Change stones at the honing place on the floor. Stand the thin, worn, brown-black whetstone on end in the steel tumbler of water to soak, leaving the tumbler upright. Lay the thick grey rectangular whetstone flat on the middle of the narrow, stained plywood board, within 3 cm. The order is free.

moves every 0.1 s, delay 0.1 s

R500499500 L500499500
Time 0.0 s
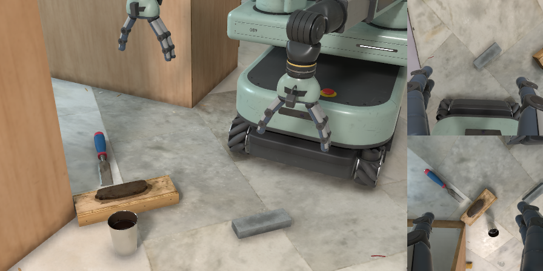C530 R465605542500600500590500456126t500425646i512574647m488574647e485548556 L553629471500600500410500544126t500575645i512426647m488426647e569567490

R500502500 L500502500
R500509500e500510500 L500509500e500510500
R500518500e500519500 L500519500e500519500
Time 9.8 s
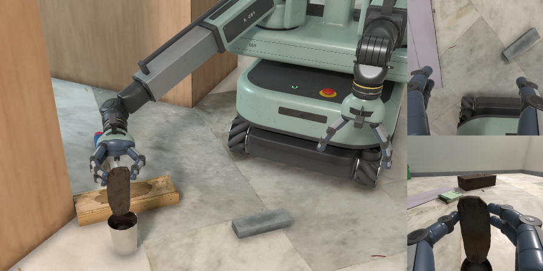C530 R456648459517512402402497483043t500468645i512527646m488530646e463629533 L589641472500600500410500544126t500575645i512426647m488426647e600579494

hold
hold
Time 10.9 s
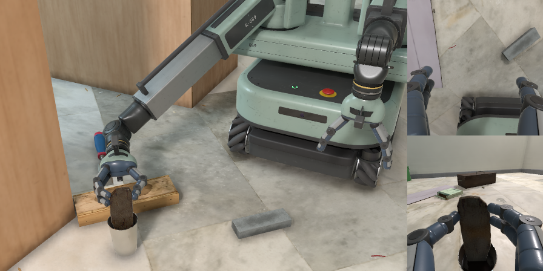C530 R456665461517510402402499482043t500468645i512527646m488530646e462646534 L589641472500600500410500544126t500575645i512426647m488426647e600579494

R499523503
R500517502
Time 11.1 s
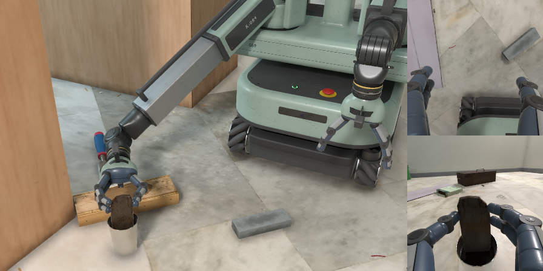C530 R455670462517510402402499483043t500468645i512527646m488530646e462651534 L589641472500600500410500544126t500575645i512426647m488426647e600579494

R500513502t500518495i500486496m500486496
Rt500506499i500495499m500495499
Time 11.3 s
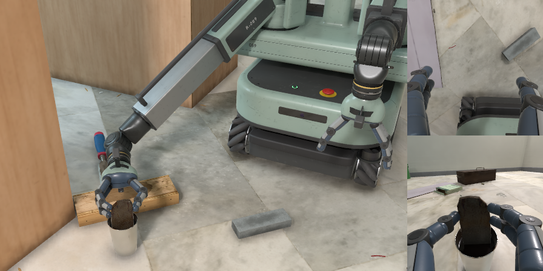C530 R455674462517510402402499483043t500468645i512527646m488530646e461654535 L589641472500600500410500544126t500575645i512426647m488426647e600579494

R500502500t500499500i500501500m500501500
Rt500497500i500503500m500503500
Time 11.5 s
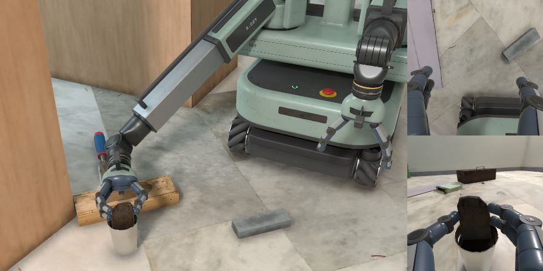C530 R455676463517510402402499483044t500468645i512527646m488530646e461655535 L589641472500600500410500544126t500575645i512426647m488426647e600579494

Rt500496500i500505500m500505500
Rt500488500i500516500m500513500
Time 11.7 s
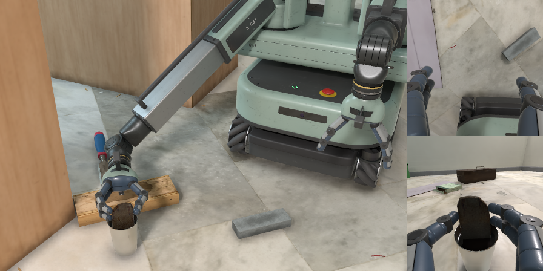C530 R455676462517510402402499483047t500466645i512528646m488532646e461655535 L589641472500600500410500544126t500575645i512426647m488426647e600579494

Rt500490500i500514500m500511500
Rt500494500i500510500m500507500
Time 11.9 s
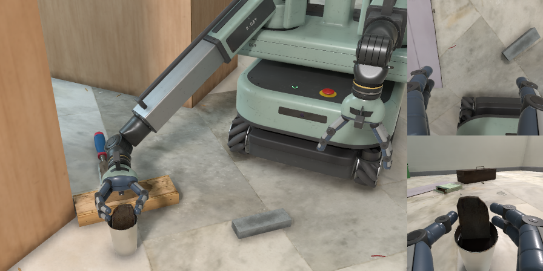C530 R455675462517510402402499483056t500462645i512533646m488536646e461655535 L589641472500600500410500544126t500575645i512426647m488426647e600579494

hold
Ri500501500
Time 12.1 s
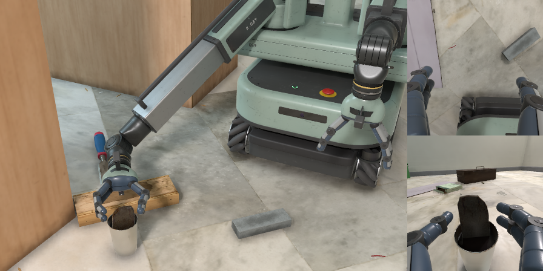C530 R455675462517510402402499483069t500456645i512542646m488543646e461655535 L589641472500600500410500544126t500575645i512426647m488426647e600579494

R499496506501502499500
R498490515502504498500
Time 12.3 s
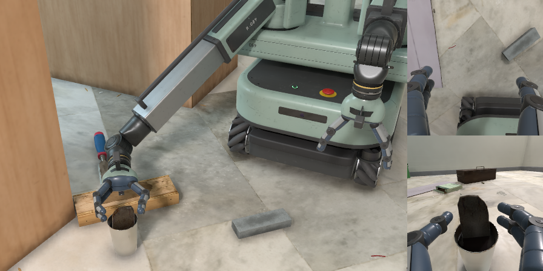C530 R455675462517510402402499483070t500456645i512543646m488543646e461655535 L589641472500600500410500544126t500575645i512426647m488426647e600579494

R499484525504508496500
R502481532506511495500
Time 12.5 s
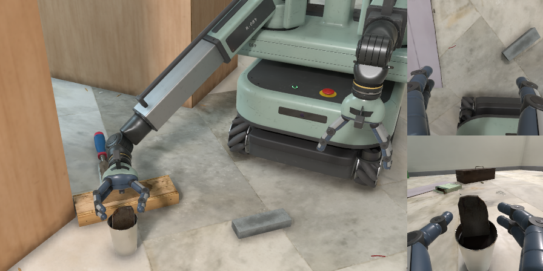C530 R455675464516511402401500484070t500456645i512543646m488543646e462654537 L589641472500600500410500544126t500575645i512426647m488426647e600579494

R508484533509513492500
R514489529512515490500
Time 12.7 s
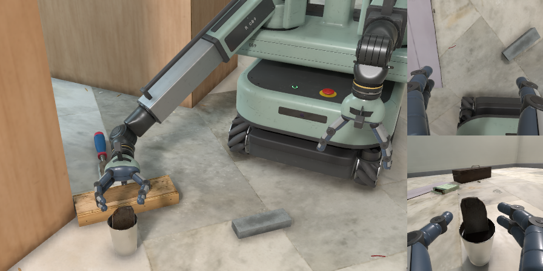C530 R455672469510514401401503490070t500456645i512543646m488543646e466649541 L589641472500600500410500544126t500575645i512426647m488426647e600579494

R520495524513515488500
R524499521514515488500
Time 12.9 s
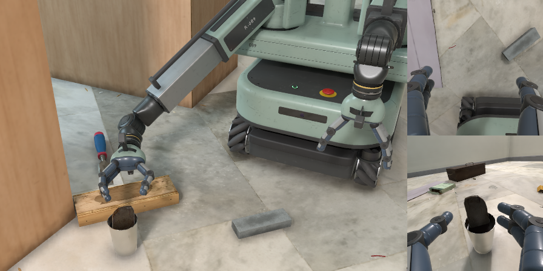C530 R457670475503520402400509499070t500456645i512543646m488543646e472644547 L589641472500600500410500544126t500575645i512426647m488426647e600579494

R525502520515514487500
R527502519516513487500
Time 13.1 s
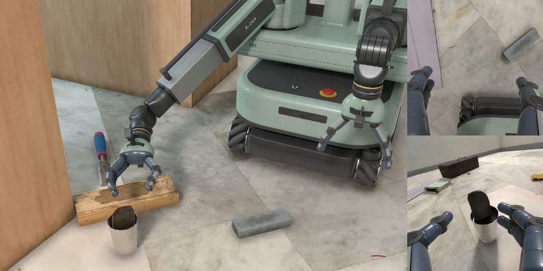C530 R460670478496527404402516509070t500456645i512543646m488543646e480639550 L589641472500600500410500544126t500575645i512426647m488426647e600579494

R528502517517512486500
R530502515517511486500
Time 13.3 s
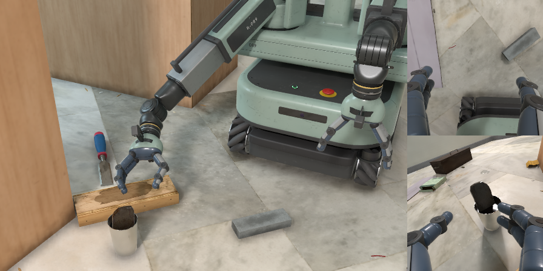C530 R465670482491537407404523518070t500456645i512543646m488543646e487634551 L589641472500600500410500544126t500575645i512426647m488426647e600579494

R532502512517510485500
R534503509518509486500
